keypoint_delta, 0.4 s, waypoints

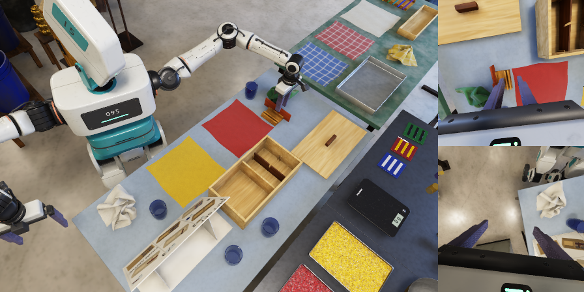R -544 967 276, 0 100 0, 91 0 42, 128. L 333 1044 903, 0 100 0, -70 0 -71, 36. Base. Camera 1211, 3 84 54, 100 -4 0

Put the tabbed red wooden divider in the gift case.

R500500500 L516506573501499501501499501 B500500500
